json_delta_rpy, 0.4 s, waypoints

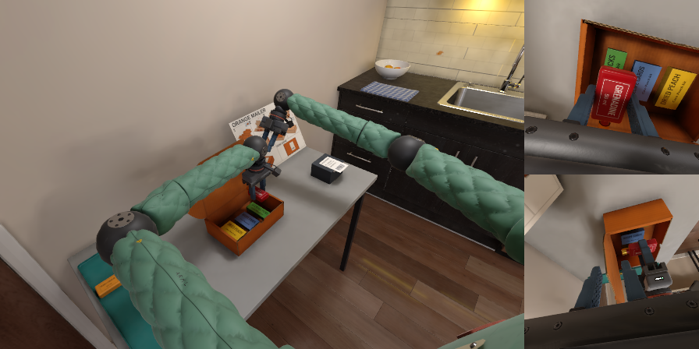R 1000 -55 229, -25 56 -79, -91 -41 1, 29. L 869 42 119, 0 0 -100, -40 92 0, 45. Base. Camera 130 330 816, 73 -31 -61, -41 -91 -4

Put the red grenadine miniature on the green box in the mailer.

{"right": {"position": {"x": 0.5, "y": -0.1, "z": -0.5}}, "left": {"position": {"x": -0.7, "y": -1.3, "z": -59.0}, "rotation": {"roll": 0.0, "pitch": 0.2, "yaw": -0.9}, "grip": 0.32}}
